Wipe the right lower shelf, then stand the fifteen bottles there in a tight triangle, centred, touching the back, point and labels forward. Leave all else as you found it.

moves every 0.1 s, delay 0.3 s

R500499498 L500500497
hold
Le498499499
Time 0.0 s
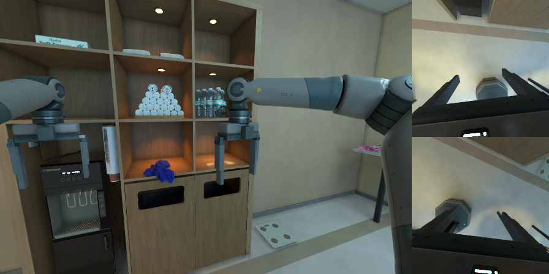C509 R521550366500600500585499553128e593495323 L383550360500600500585500553128e405515284 E468508

hold
Re499496503 Le490488492
Le489486491
R499500499e500493505 L500500497e487483490
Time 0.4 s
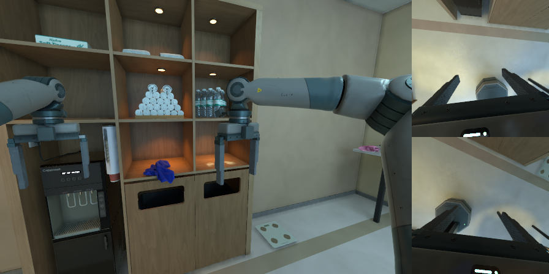C509 R521550366500600500585500553128e593495323 L383550360500600500585500553128e406515285 E468508

Re500493505 Le488483492
Re501492505 Le488484493
Re501490505 Le489483494
Re502488506 Le489482494
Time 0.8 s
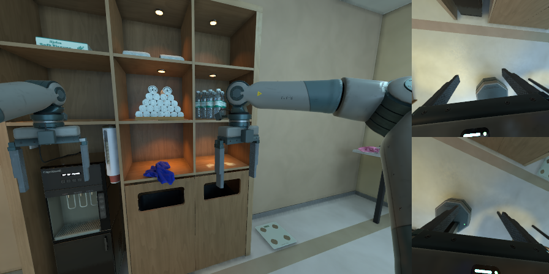C509 R521553366500600500585499553128e594496323 L383553360500600500585500553128e402513281 E468508

Re502487506 Le489481494
Re502486507 Le489480495
Re502485507 L500500498e489480496
Re502484508 Le489479497
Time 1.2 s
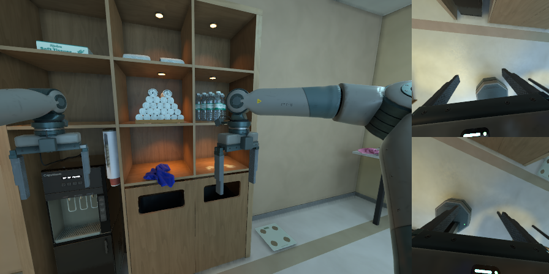C509 R520558366500600500585500553128e595498325 L383559360500600500585500553128e398512278 E468508

Re502483508 Le490479497
Re502482508 Le490479498
Re501481508 Le490479499
Re501481509 Le490479500
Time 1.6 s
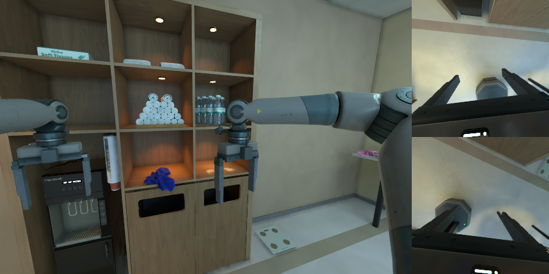C509 R520566366500600500585500553128e596501326 L383566360500600500585500553128e394512276 E468508

Re500481509 Le490480500
Re500481509 Le491480501
Re500481509 Le492481502
R500499498e499480509 Le493481502
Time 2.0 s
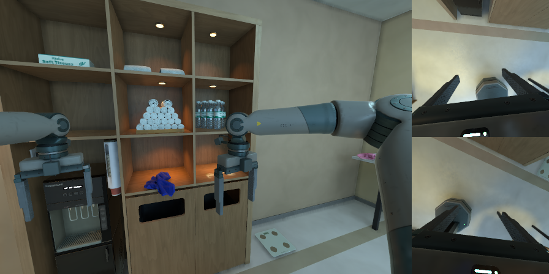C509 R520576366500600500585500553128e597504329 L383577360500600500585500553128e390512274 E468508

Re498480509 Le493481503
Re498480509 Le494482503
Re498481509 Le495483504
Re497481510 Le494484504
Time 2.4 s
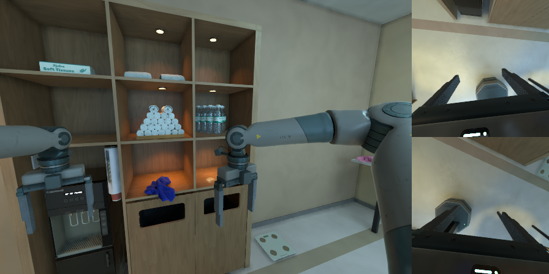C509 R521585366500600500585500553128e598508331 L383585360500600500585500553128e388515274 E468508

Re497481510 Le495484504
Re496480510 Le495484504
Re496480510 Le495484505
Re495480510 Le496485505
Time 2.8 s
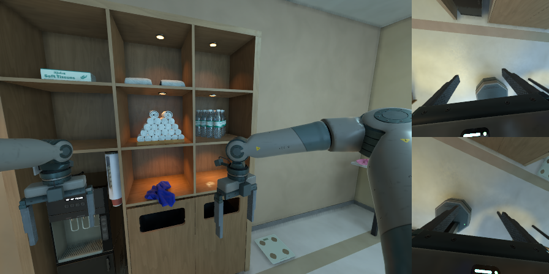C509 R521594366500600500585500553128e598511333 L383595360500600500585500553128e386518274 E468508

R500498499e495481510 Le496485506
Re495482510 L500498498e497487505
Re495484509 Le498489505
Re495486508 Le498491505
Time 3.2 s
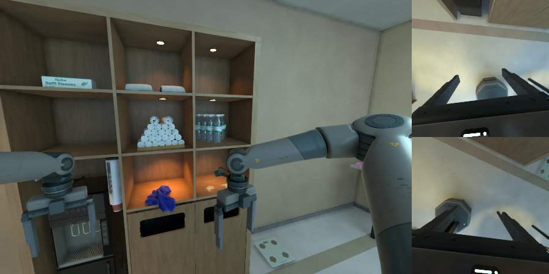C509 R521604365500600500585500553128e597514336 L383604360500600500585500553128e384522275 E468508

Re495487507 Le499492505
Re495488507 Le499494505
Re495490506 Le499495505
R500498498e495492506 Le499496504
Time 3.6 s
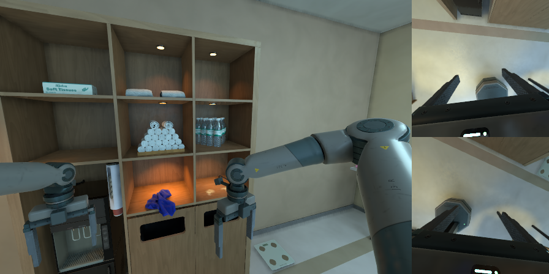C509 R521612366500600500585500553128e597516338 L383612360500600500585500553128e383524276 E468508

Re496493505 L500498498
hold
hold
Re496497503 Le501501503
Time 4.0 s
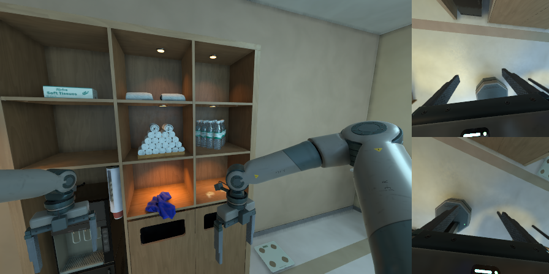C509 R521617365500600500585500553128e596518340 L383617359500600500585500553128e382526277 E468508

hold
hold
hold
hold
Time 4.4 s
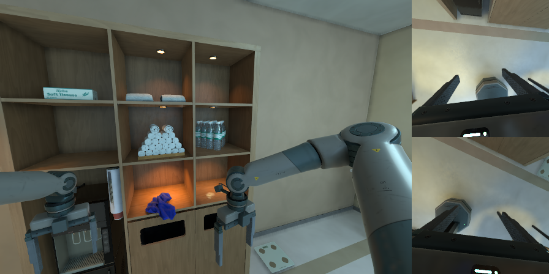C509 R521618365500600500585500553128e596518340 L383618359500600500585500553128e382527277 E468508

hold
Le495511501
Le488519499
Le483526498
Le482529498
Le484531500
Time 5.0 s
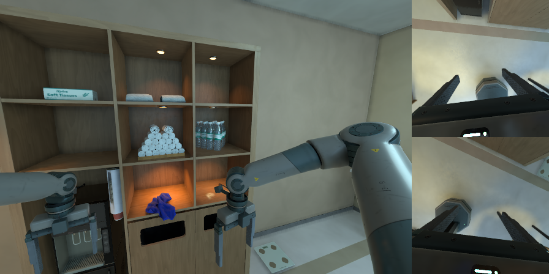C509 R521618365500600500585500553128e595518340 L383619359500600500585500553128e380528277 E468508

Le485533500
Le487534500
Le488535500
Le490535500
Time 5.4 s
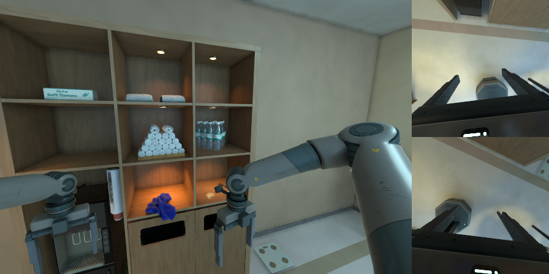C509 R521618365500600500585500553128e596518340 L383619359500600500585500553128e376535275 E468508

Le493535503
Le495536503
Le497537503
Le499537504
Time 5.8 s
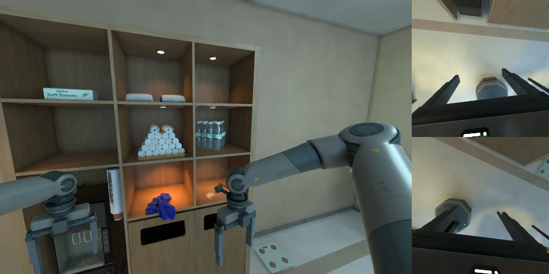C509 R521618365500600500585500553128e596518340 L383619359500600500585500553128e371545275 E468508

Le502536506
Le504535506
Re498503502 Le506534507
Le508533507
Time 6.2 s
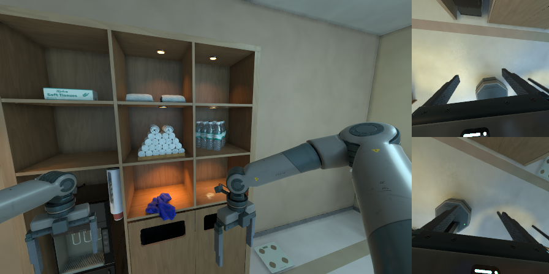C509 R521618365500600500585500553128e596518340 L384619359500600500585500553128e369556275 E468508

Le510532508
Le512533508
Le515533510
Le515528510
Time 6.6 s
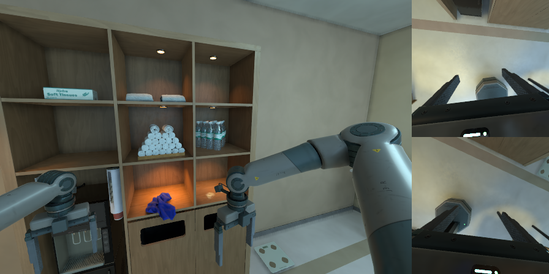C509 R521618365500600500585500553128e596518340 L383618359500600500585500553128e370569277 E468508

hold
hold
hold
hold
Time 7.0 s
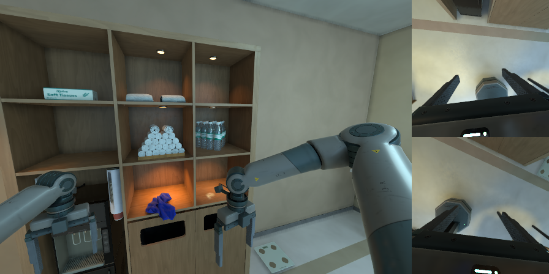C509 R521618365500600500585500553128e596518340 L383619359500600500585500553128e374578279 E468508

hold
R504499491 L496501490502500501500
R510499482 L492504481503499502495e480508480
R516498472 L487508470505498503500e466505468
R519498466 L484510464506498504496e459499459
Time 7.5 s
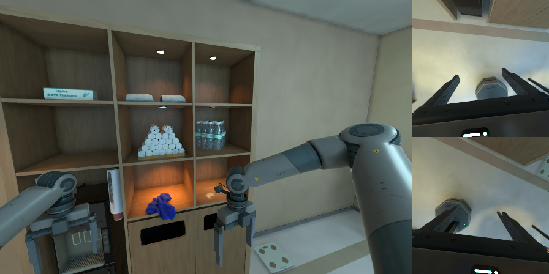C509 R521618365500600500585500553128e596518340 L383619359500600500585500553128e374579279 E468508

R521498463 L483512458506498504500e456494453
R522499463 L482513455506498504496e457492449
R520499466 L481515452506497505500e460497446
R517499470 L479516449507497505496
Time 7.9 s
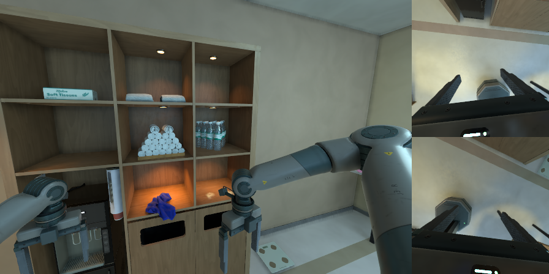C509 R526618357500600501585500553128e604521336 L379621351496600505584501554119e361580266 E468508

R511499479 L478517446507497505500
L476517444508497505495
R502499495500500499500 L475517442508497506500
L474517441508497506496
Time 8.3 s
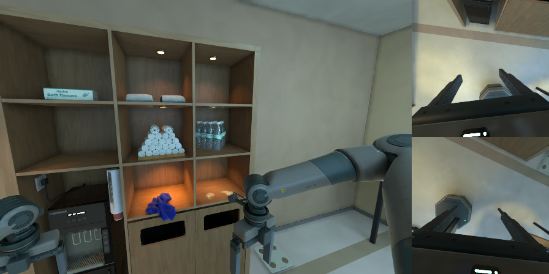C509 R532618347500600501585500553128e612525331 L373626337489599513582502557111e348581248 E468508

L475517441508497507500
L475518440508496507495
L476517440509496507500
L475517440509496506496
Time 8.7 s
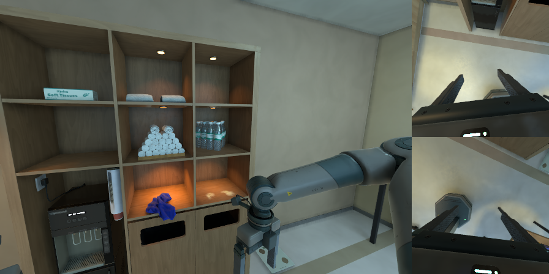C509 R533618346500600501585500553128e613525331 L366631321483596521581502559102e342584232 E468508

L475517441508497506500
L476516442508497506496e499494424
L477516444508497507500
L478515446508497506496
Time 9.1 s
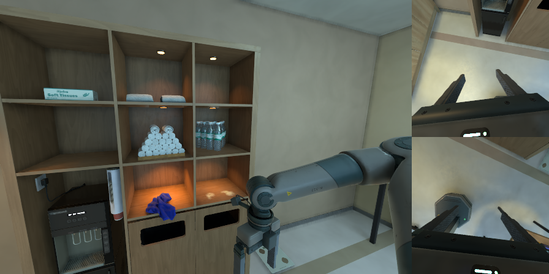C509 R533618346500600500585499553128e613525332 L358637303475592529578501563093e337587208 E468508

L479514449507497506500
L480513451507497506497
L482512455507498505500
L483511458506498505500
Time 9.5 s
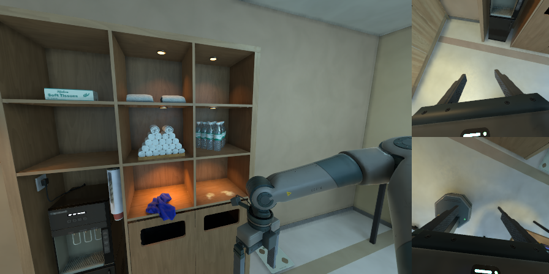C509 R533618346500600501585499553128e613525332 L350643285467587536575501566085e337586183 E468508

L485509462505498504500
L487508467504498504500
L492505478
L496503488502499501497
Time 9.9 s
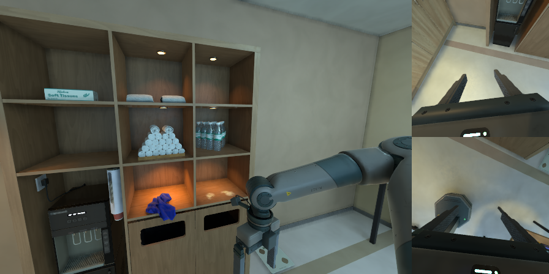C509 R533618346500600501585499553128e612525332 L344647271461582542574500568082e341580163 E468508

L499501495501500500497
hold
L500499499
hold
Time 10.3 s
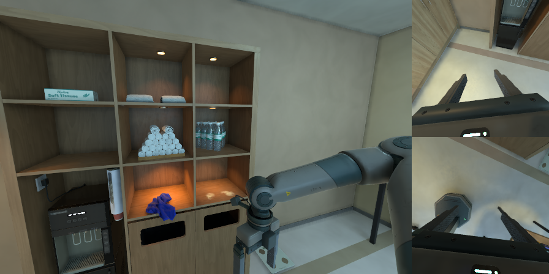C509 R533618346501600501585499553128e612525332 L340649263458579544572500569080e344575154 E468508

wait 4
R501499499
R502498498 L501499499
hold
hold
hold
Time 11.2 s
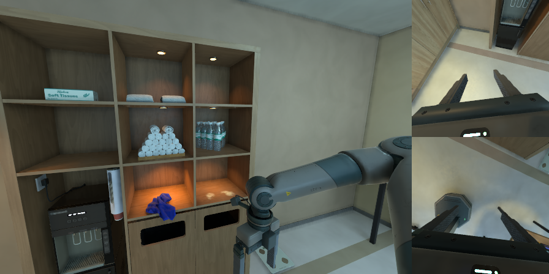C509 R533618346501600501585499553128e612525332 L340649262458579545573500569079e344575154 E468508

hold
hold
B502498500
B505494499
B510488498
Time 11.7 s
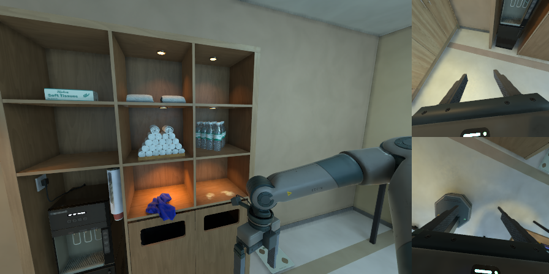C509 R533618346500600501585499553128e613525332 L340649262458579545573500569079e344575154 E468508

B514483496
L502498502 B518479495
B521475495
B525471495
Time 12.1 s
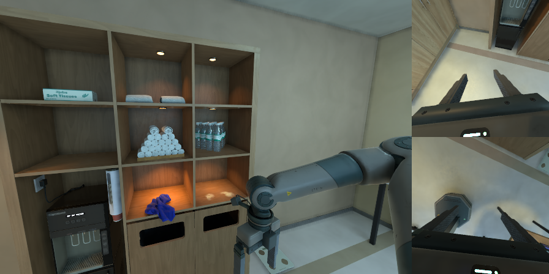C509 R533618347501600501585499553128e613525333 L340650263458579545573499569079e345575155 E468508

B528467494
B531463492
B534459491
B537456491
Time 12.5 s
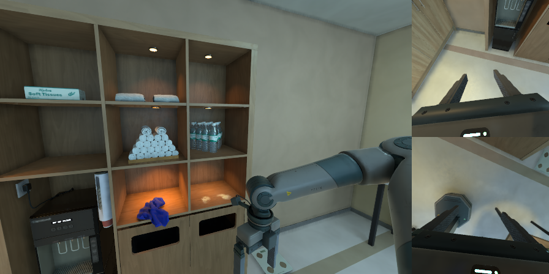C509 R533618346501600501585499553128e613525332 L340649263458579545573499569079e344575154 E468508

B539453491
B541450490
B543448489
B545447489
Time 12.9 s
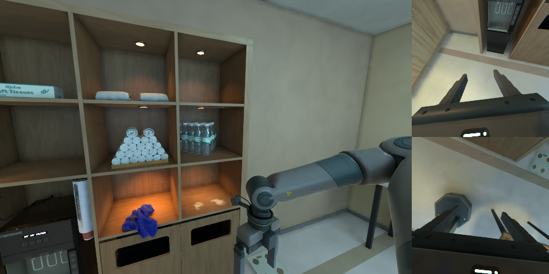C509 R533618346501600501585499553128e613525332 L340649263458579545573499569079e344575154 E468508

B546445489
B547443489
B548443489
B548443488
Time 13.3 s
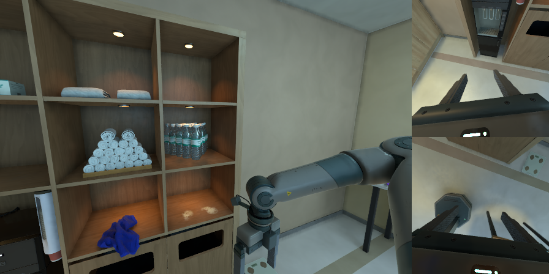C509 R533618346501600501585499553128e613525332 L340649262458579545573500569079e344575154 E468508

B548443488
B547443488
B547444489
B546445489
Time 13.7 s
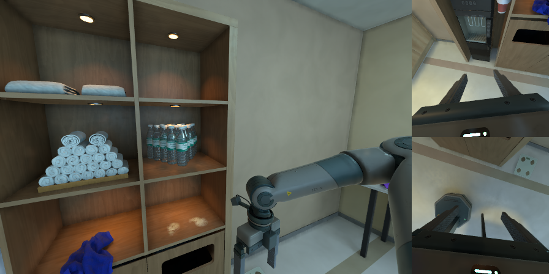C509 R533618346501600501585499553128e613525332 L340649262458579545573500569079e344575153 E468508

B544446489
B542448490
B541451490
B539454491
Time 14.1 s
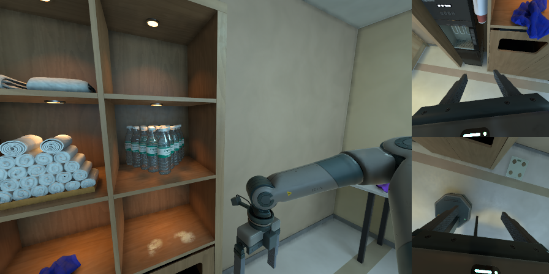C509 R533618346500600501585499553128e613525332 L340649262458579545573500569079e344575153 E468508

B536457491
B533460492
B530464493
B527468494
